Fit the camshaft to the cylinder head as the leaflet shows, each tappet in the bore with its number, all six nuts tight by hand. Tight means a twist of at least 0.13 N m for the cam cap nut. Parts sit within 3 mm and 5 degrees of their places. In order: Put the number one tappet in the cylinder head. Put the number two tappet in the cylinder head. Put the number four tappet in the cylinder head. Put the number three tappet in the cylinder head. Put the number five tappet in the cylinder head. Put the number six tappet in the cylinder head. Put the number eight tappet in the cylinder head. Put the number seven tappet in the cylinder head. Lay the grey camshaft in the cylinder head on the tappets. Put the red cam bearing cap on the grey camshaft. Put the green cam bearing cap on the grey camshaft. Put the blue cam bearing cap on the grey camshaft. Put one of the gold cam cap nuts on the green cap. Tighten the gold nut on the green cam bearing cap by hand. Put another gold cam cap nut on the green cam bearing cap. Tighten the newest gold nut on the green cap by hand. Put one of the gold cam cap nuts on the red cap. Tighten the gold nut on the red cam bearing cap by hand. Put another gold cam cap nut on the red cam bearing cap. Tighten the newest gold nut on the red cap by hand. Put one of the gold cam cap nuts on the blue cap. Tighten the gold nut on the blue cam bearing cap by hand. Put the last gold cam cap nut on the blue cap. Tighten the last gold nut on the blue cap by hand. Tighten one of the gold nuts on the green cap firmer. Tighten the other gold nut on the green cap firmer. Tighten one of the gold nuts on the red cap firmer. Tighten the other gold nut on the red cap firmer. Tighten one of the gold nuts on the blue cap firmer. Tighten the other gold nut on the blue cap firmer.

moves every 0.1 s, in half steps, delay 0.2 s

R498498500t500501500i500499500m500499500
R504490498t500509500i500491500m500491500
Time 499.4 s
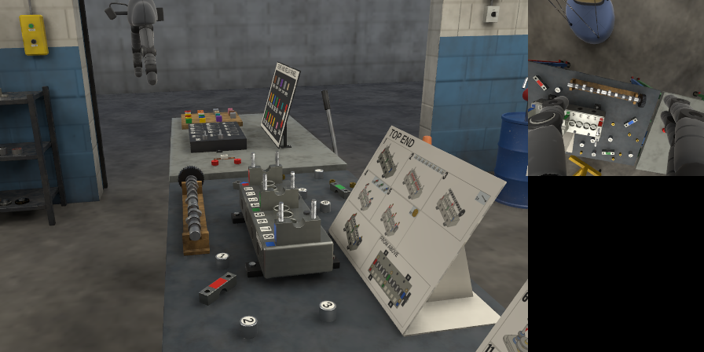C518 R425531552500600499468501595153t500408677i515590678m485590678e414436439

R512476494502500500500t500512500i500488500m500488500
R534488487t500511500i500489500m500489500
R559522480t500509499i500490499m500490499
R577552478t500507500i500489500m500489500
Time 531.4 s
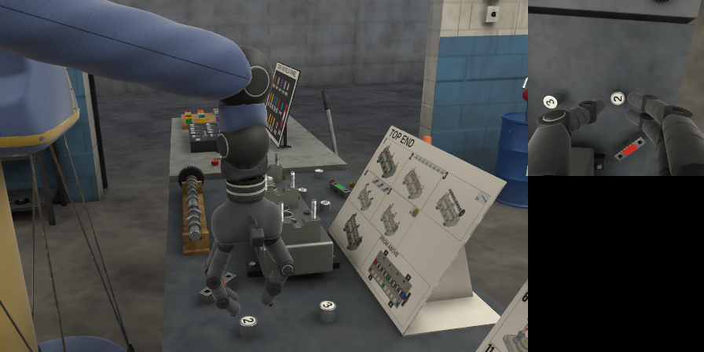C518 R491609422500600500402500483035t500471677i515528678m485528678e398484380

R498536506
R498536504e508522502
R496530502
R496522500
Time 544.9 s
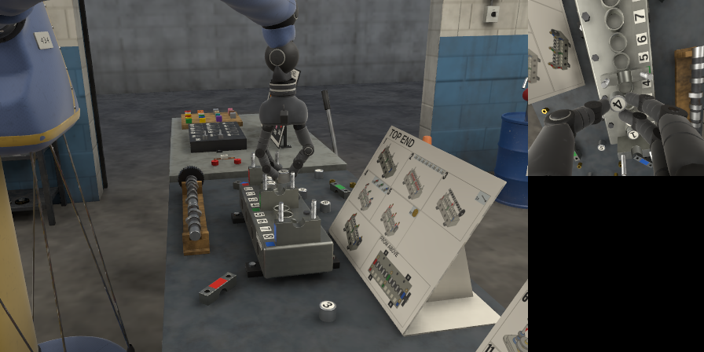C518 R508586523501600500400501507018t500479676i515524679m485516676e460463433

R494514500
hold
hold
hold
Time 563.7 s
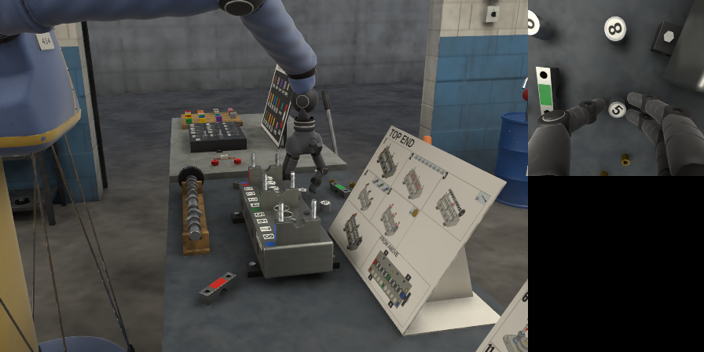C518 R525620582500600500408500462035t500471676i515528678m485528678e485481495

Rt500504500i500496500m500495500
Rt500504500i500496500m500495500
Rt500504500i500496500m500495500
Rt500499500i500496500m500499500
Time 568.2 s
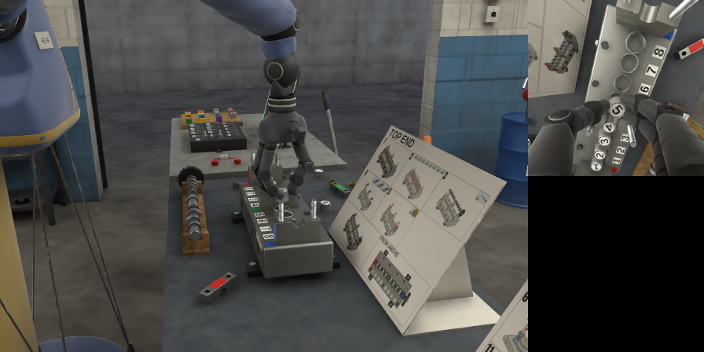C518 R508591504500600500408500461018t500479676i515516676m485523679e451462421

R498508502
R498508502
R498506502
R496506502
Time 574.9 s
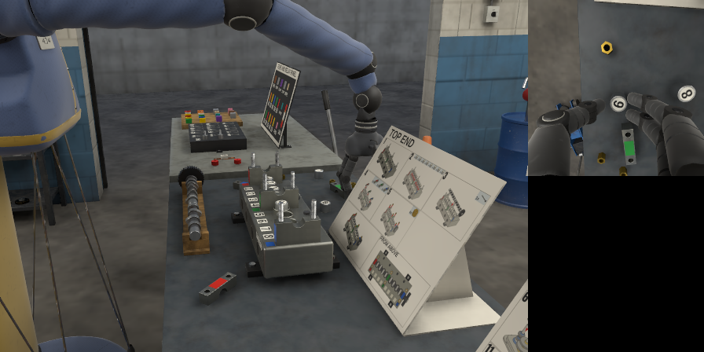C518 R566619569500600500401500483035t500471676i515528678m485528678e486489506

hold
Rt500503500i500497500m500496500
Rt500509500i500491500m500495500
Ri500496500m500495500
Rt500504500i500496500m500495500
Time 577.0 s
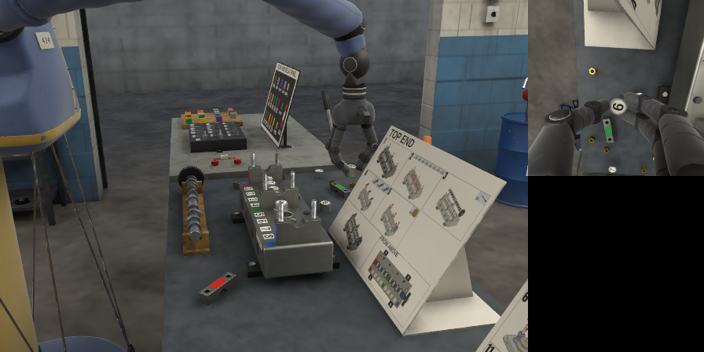C518 R554592553501600500401501483020t500479676i515522678m485521677e481468479

R434464420e461476409
R432464420e457476411
R432466420e453480411
R434466420e449484411
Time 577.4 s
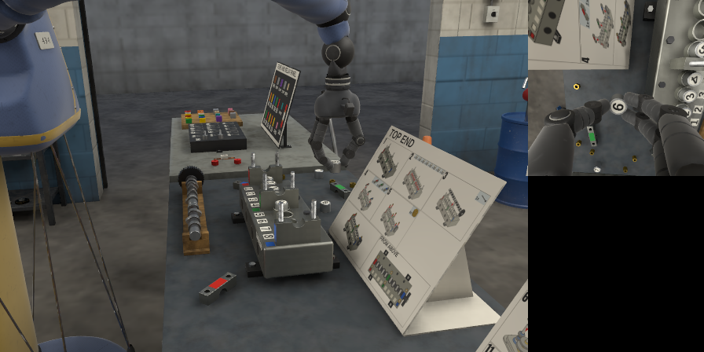C518 R541584536501600500401501483020t500479676i515522678m485521677e472462457

R434466418e447488414
R432470418e443492414
R432478420e444498420
R436494426e446506426
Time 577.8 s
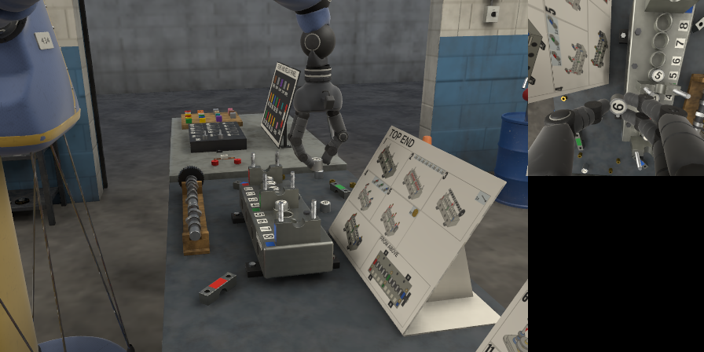C518 R527577519501600500401501483020t500479676i515522678m485521677e461457437

R446508436e454514437
R456528449e467522453
R467542461e477526465
R477552475
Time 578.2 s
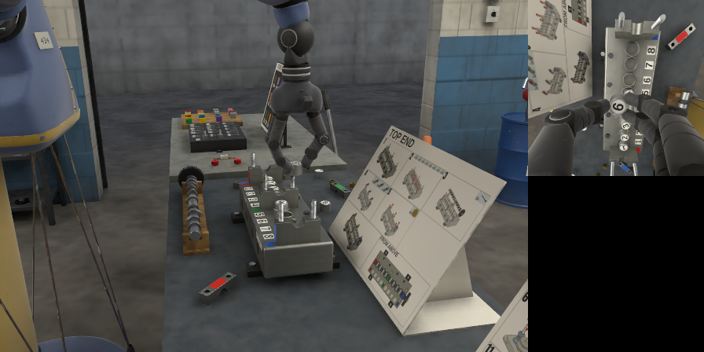C518 R514576503501600500401501483020t500479676i515522678m485521677e449457421

R486552484t500506498i500494498m500496499
R492544494
R494530498
R496514500t500507498m500495499
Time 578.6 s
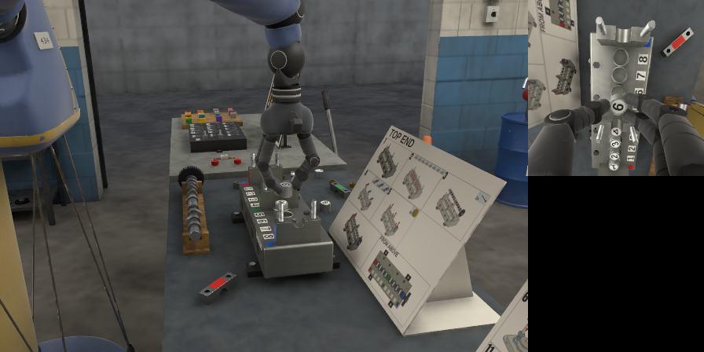C518 R509586496500600500401500483020t500479676i515522678m485521677e446463416

hold
hold
hold
hold
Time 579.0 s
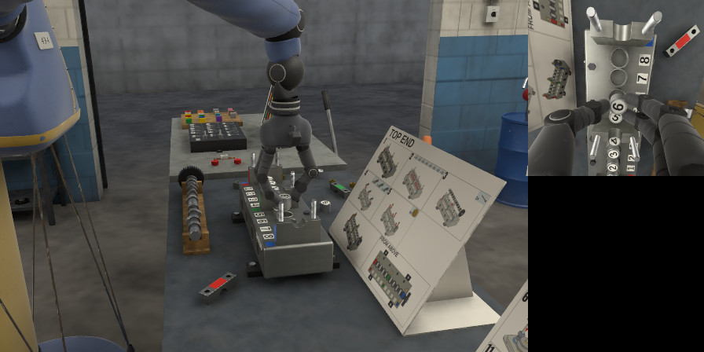C518 R509591496499600500401499483020t500479676i515522678m485521678e447465416

hold
R498496504
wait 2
R498496502
hold
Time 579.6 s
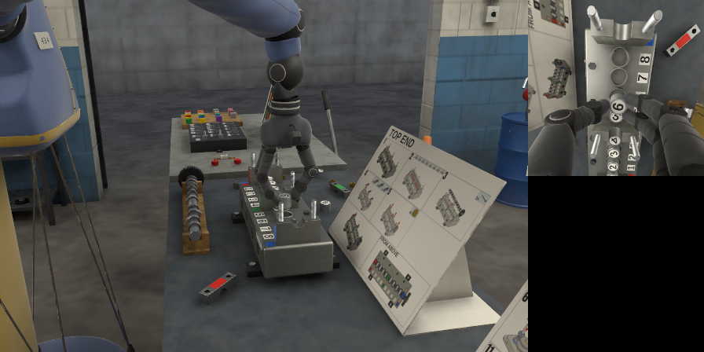C518 R509591496500600500401500483020t500479676i515522678m485521678e447465416

hold
R498500502
R500504500
R500508500
R498508502
R498506502
R498506502
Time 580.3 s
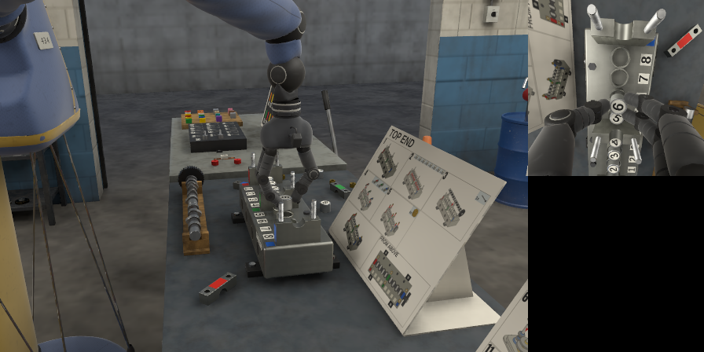C518 R509593496499600500401499483020t500479676i515522678m485521678e447466416

R498506502
R498506502
R498506502
R496508502
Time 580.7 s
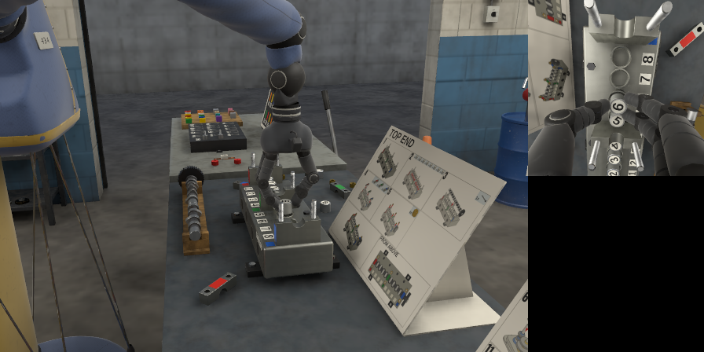C518 R509595496500600500401499483020t500479676i515522678m485521678e448467416

R496508500
R498508500
R498506502
R498506502
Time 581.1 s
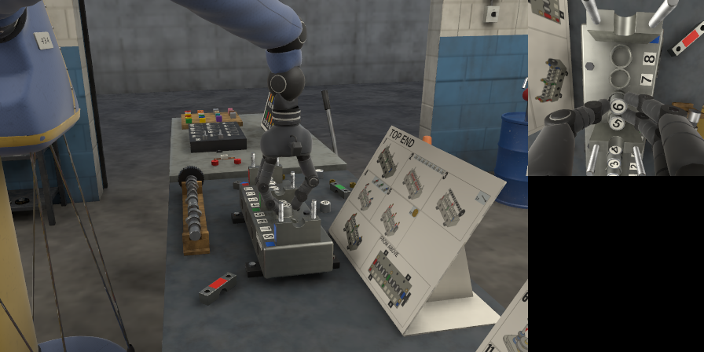C518 R509597496500600500401500483020t500479676i515522678m485521678e448469416

hold
R498496502t500508497m500495498
hold
hold
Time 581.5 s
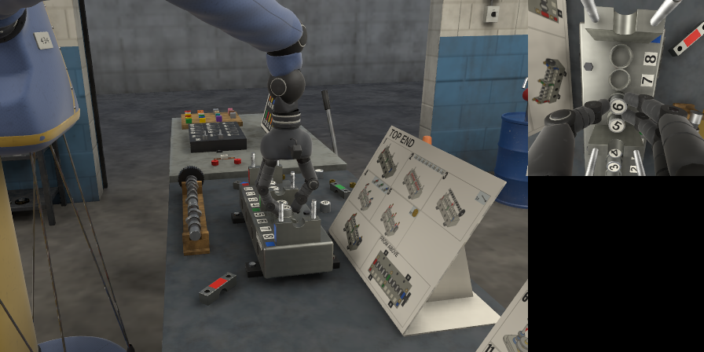C518 R509598496499600500401499483020t500479676i515522677m485521678e448469416

hold
hold
Rt500507498
Rt500503499i500498499m500498499
Rt500499500i500501500m500501500
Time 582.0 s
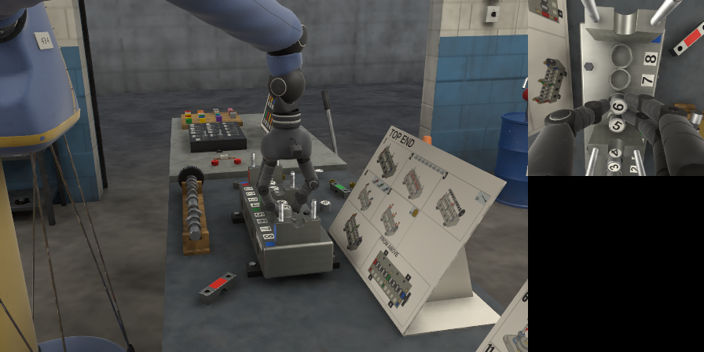C518 R509598496500600500401499483020t500479676i515522678m485521678e448469416

Rt500498500i500502500m500502500
Rt500498500i500502500m500502500
hold
Rt500498500i500502500m500502500
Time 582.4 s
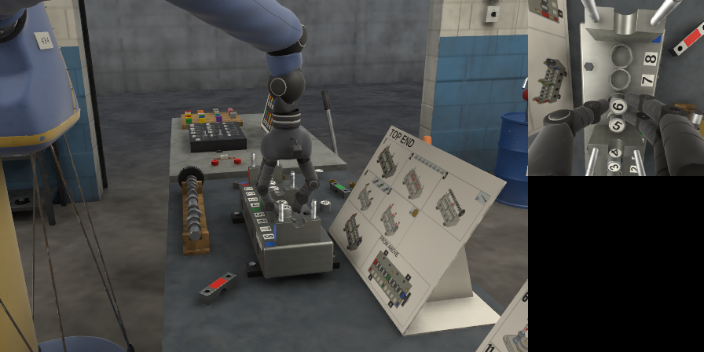C518 R509598496500600500401500483024t500477677i515524678m485523678e448469416

R498482502t500494500i500503500m500504500
R498462504
R502436512i500502500
R507418522500502500500
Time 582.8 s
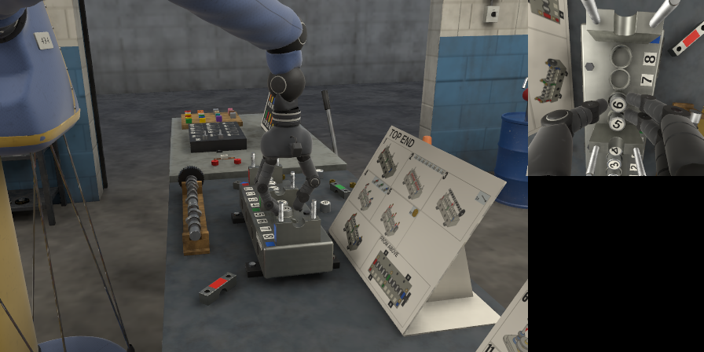C518 R509596496500600500401500483030t500473677i515526678m485526678e448469416

R517414542m500501500e513458526
R526424561500504500500e529458547
R534446581498506500500e546470565
R541470593500508500500e555464584
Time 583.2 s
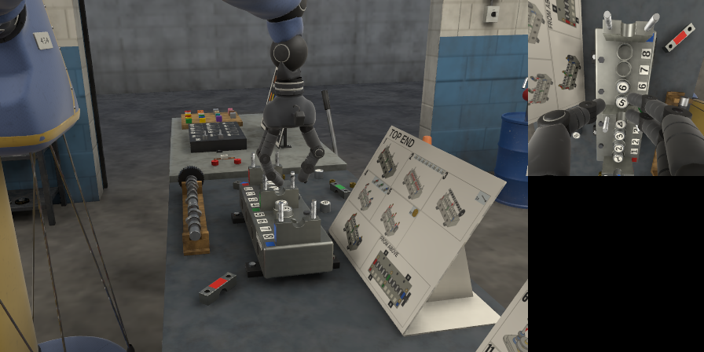C518 R512580502500600500401500485034t500471677i515527678m485528678e448462418

R543490597500508500500e557464594
R543500595500508500500e555484592
R541510595500508500500e553508584
R541514595500506500500e551516585
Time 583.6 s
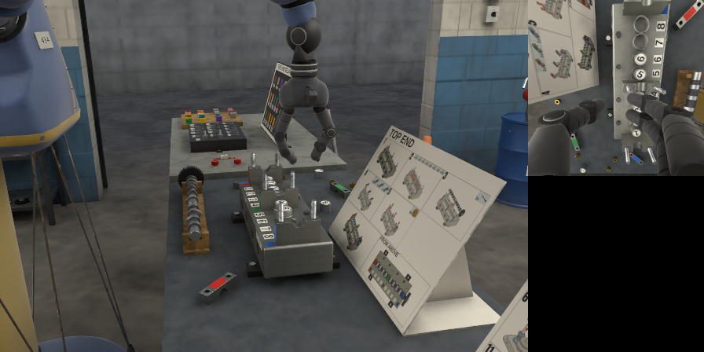C518 R521575521500600500400500490035t500471677i515528678m485528678e459453435

R543520593500506498500e549522587
R541532591500508498500e547532587
R537546585502506498500e542540581
R532560577502506498500
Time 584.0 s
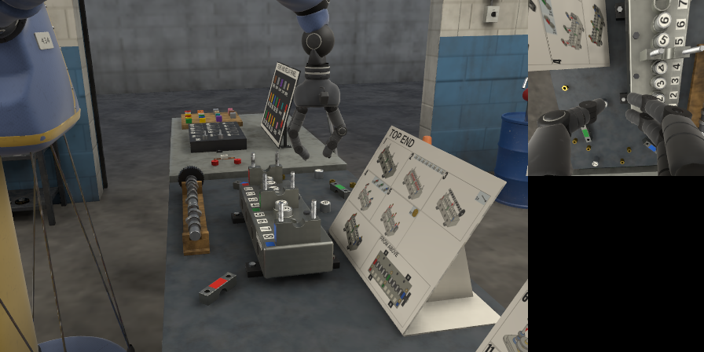C518 R530580540499600499400499496035t500471677i515528678m485528678e470455455

R526574561
R519582545500504498500
R513580528e521574533
R504572516
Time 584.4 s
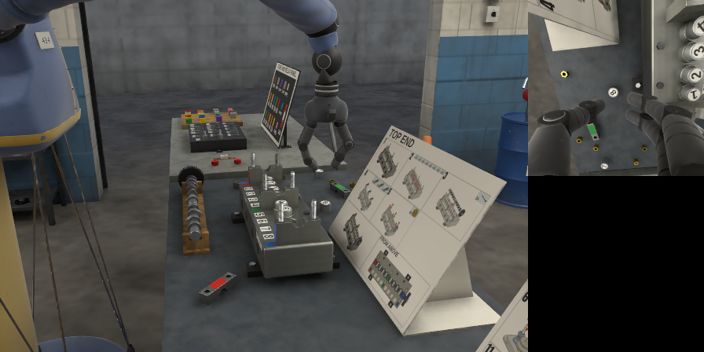C518 R537594555499600500400499499035t500471677i515528678m485528678e478464471

R500554506
R498536502
R498516502
hold
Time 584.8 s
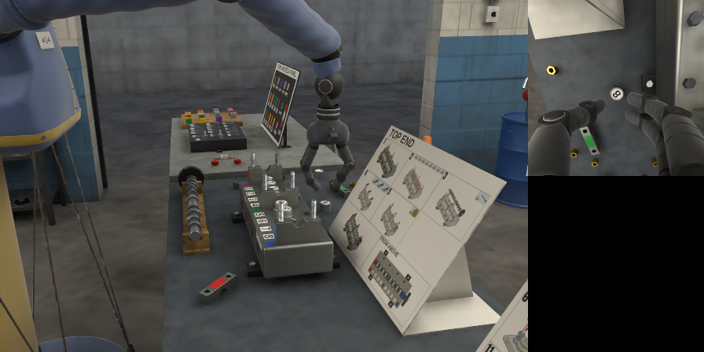C518 R539608559499600500400499500035t500471677i515528678m485528678e481476477

hold
R498498500
hold
hold
hold
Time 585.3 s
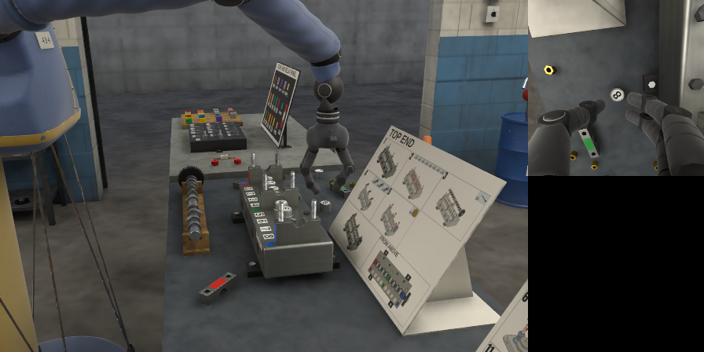C518 R539609559500600500400500500035t500471677i515528678m485528678e481477477

R498496500
hold
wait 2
R496512500
R496528500
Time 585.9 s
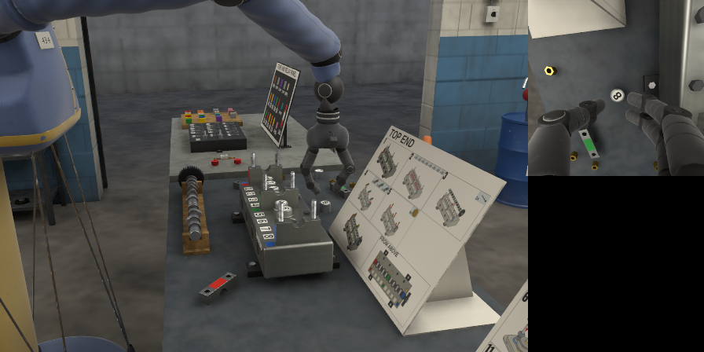C518 R539609558500600500400500500035t500471677i515528678m485528678e481477477

R498538502
R500536502
R498530502
R498522502500502498500
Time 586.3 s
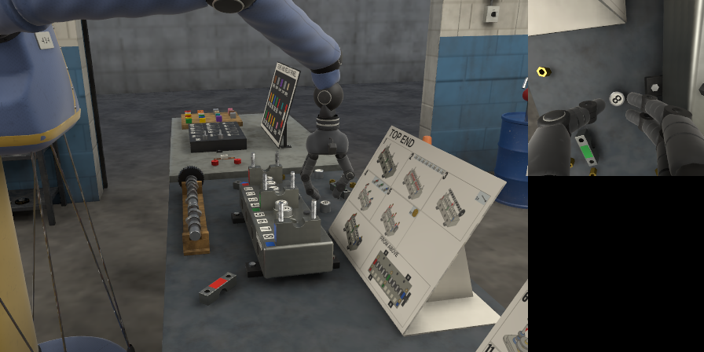C518 R539615558500600500400500500035t500471677i515528678m485528678e482481477

R498508502
hold
hold
Rt500504500i500497500m500497500
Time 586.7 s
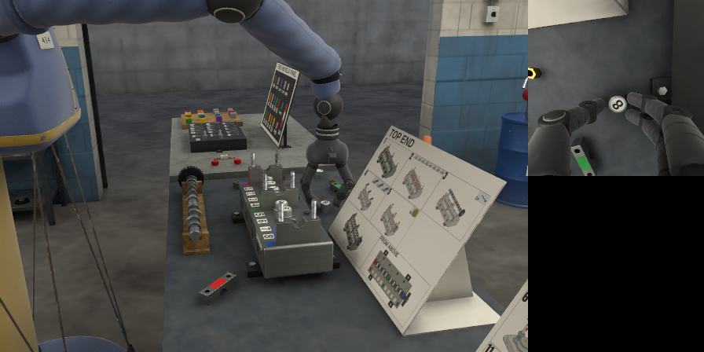C518 R539620558500600500400500501035t500471677i515528678m485528678e482484478

Rt500505500i500496500m500491500
Rt500505500i500496500m500496500
Rt500505500i500496500m500496500
Rt500505500i500496500m500496500
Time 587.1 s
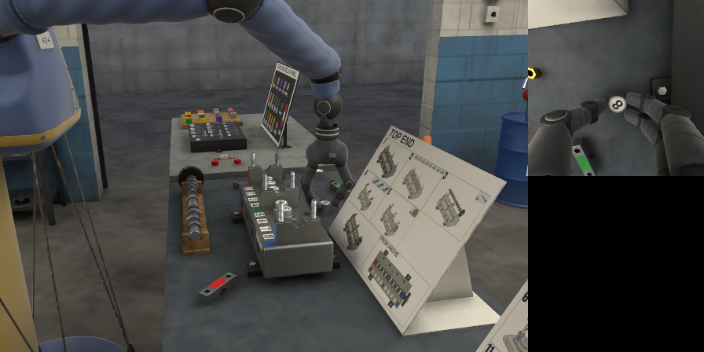C518 R539620558500600500400500501027t500474677i515525678m485523678e482484478

Rt500501500i500499500m500500501
Rt500504498i500497499m500498499
Rt500507497i500494498m500496498
R498496500t500510496i500492497m500494497
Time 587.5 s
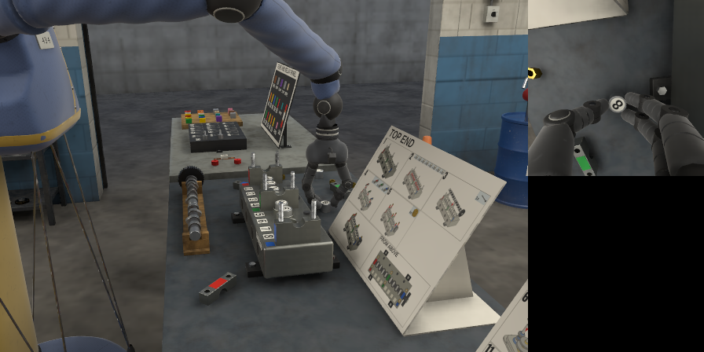C518 R539620558500600500400500501023t500477677i515524678m485521678e482484478

R498480500
R498460494t500509497i500490497m500495499e498478494
R495436478m500496499e491458476
R493424460
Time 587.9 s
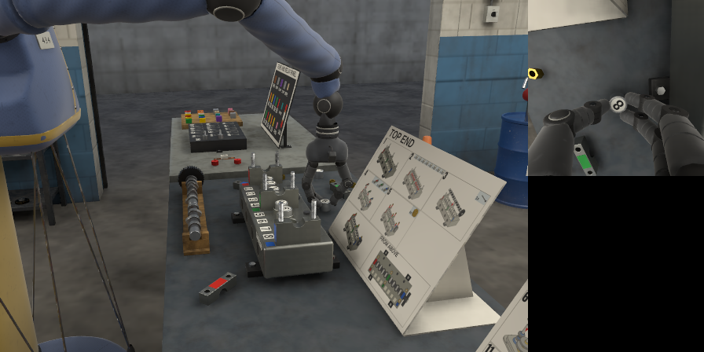C518 R539618558500600500400500501019t500479676i515524678m485518676e482484477

R492428436
R492436420
R489452408
R491462404
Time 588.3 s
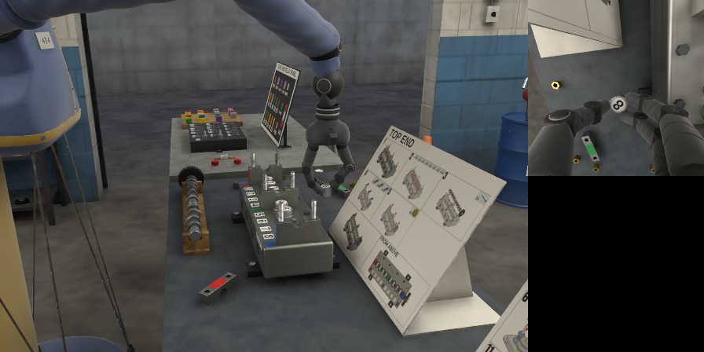C518 R538604547501600500400501501019t500479676i515524678m485517676e479474468

R489470400e466482427
R487476400e464484429
R485476400e462490429
R481478401e458492427
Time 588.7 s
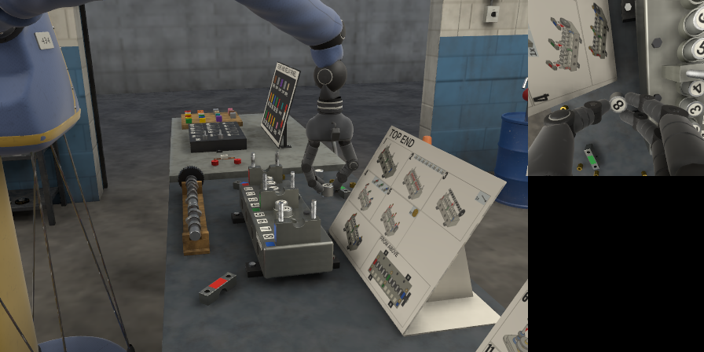C518 R536597526501600500400501501019t500479676i515524678m485517676e471468451

R477476403e454490427
R469478405e452492429
R459478407e448494427
R451476411e444496428
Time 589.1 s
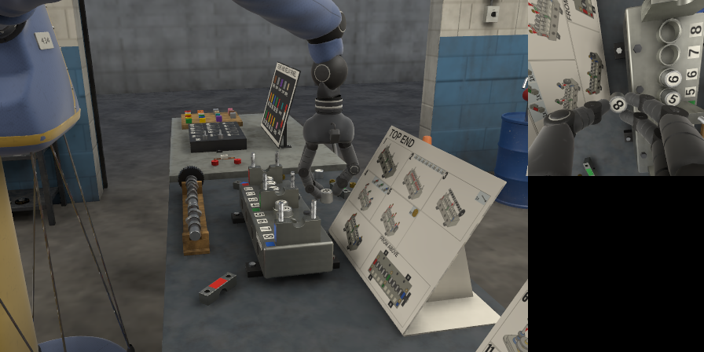C518 R532593505500600500400500501019t500479676i515524678m485517676e461465435

R444478420e440498428
R436482430e438504430
R438486442e444502442
R447492456
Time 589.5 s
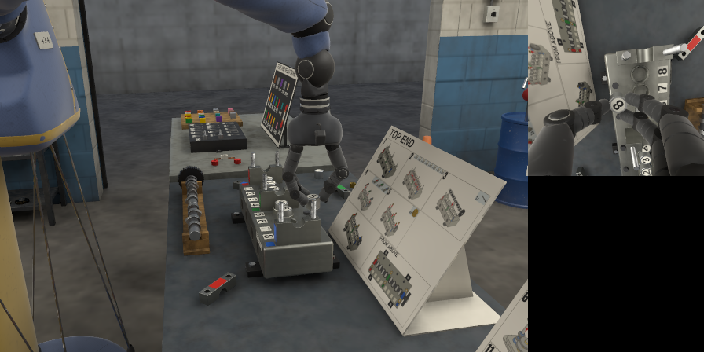C518 R522589486501600500400501501019t500479676i515524678m485517676e448463418

R463502473
R478508485
R490506494
hold
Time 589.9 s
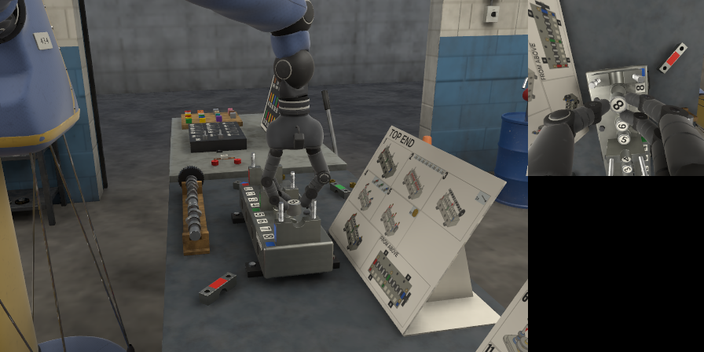C518 R512588478500600500400500501019t500479676i515524678m485517676e438464407

hold
Rt500508497i500489496
hold
hold
hold
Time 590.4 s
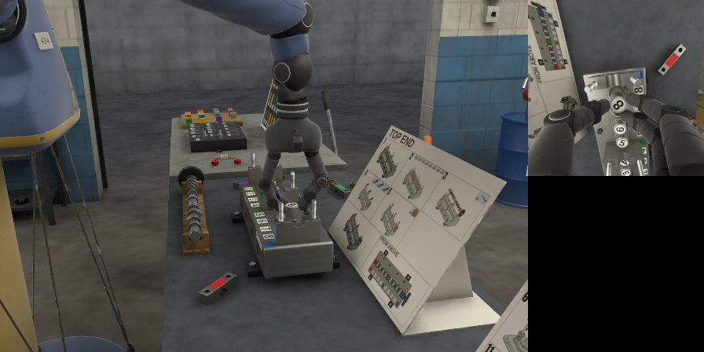C518 R512589477500600500400500501019t500479676i515524678m485517676e437465407

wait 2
R498498502t500509497i500491498
R500502502
R502504502500498500500
R502506502
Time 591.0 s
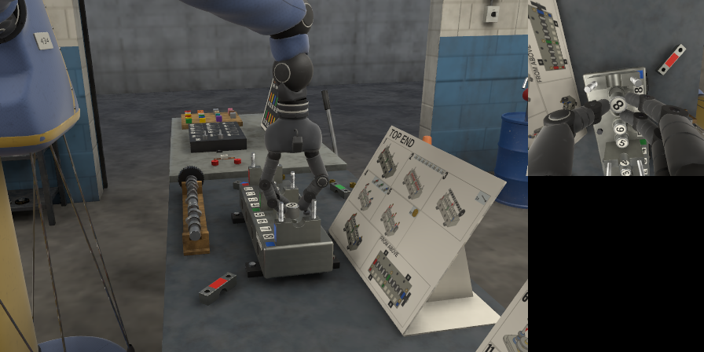C518 R512589477500600500400500501019t500479676i515524678m485517676e438465407

R500506502
R498508502
R498508502
R498506502
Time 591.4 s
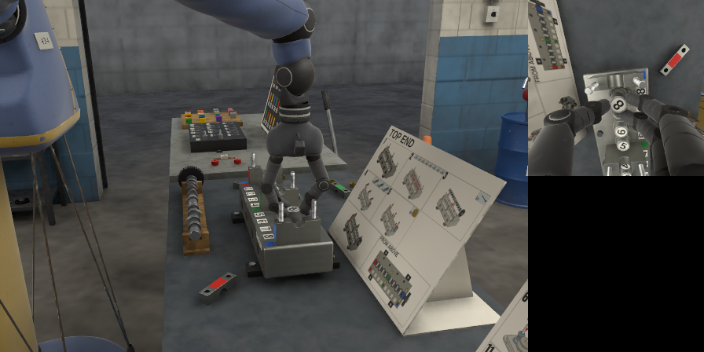C518 R512591477500600500400500500019t500480676i515524678m485517676e438466407

R498506502t500507498i500492498m500497500
R498508502t500505498i500493498m500499500
R496508502
R496506502
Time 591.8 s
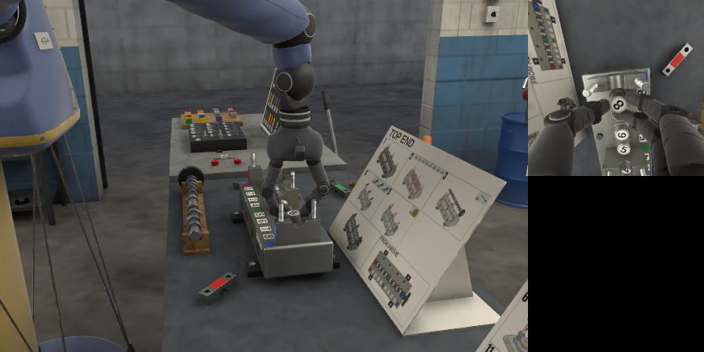C518 R513594477500600500400500500019t500479676i515524678m485518677e439467407

R498506502
R498506502
R498506502
R498508502
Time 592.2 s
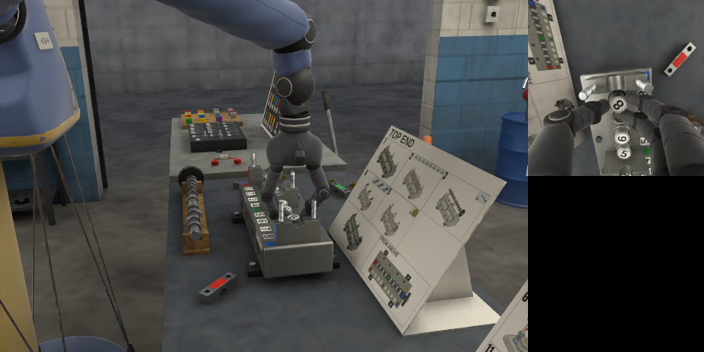C518 R513596477500600500400500500020t500479676i515524678m485518677e439468408

R498510502t500506498m500497499
R498512502t500507498i500491497
R498508502m500496499
R498496502t500505499i500493498m500499500
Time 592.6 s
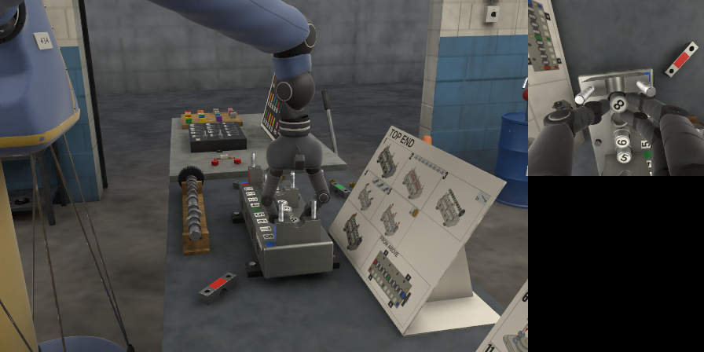C518 R512598477500600500400500500019t500480675i515525678m485517677e440469408

hold
hold
hold
hold
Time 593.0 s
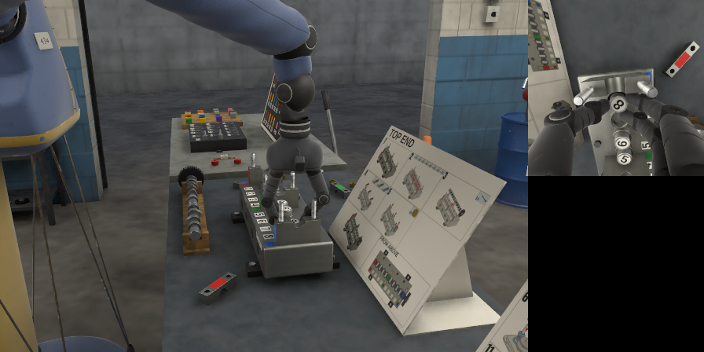C518 R512598477500600500400500500019t500479676i515525678m485517677e440469408

Rt500505498
Rt500502499i500497499
Rt500499500i500501500m500501500
Rt500498500i500502500m500502500
Rt500498500i500502500m500503500
hold
Rt500499500i500501500m500502500
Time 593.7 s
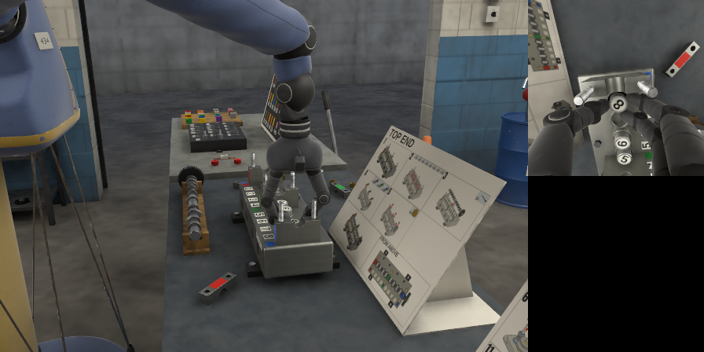C518 R512598477500600500400500500022t500478676i515526678m485517676e440469408

R498482502t500495500i500503500m500507501
R500462502t500494500i500501500m500507501
R508438508m500507501
R522420513m500504501
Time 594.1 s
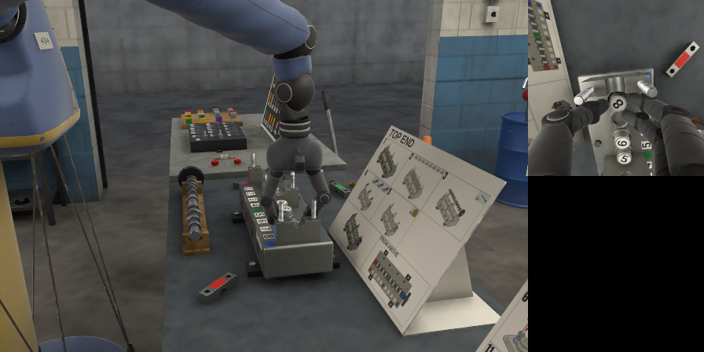C518 R513597477500600500400500500026t500476676i515528678m485521677e440469408

R547430529e531464539
R569462546498498500500
R572492570498496500500
R555510588500496500500
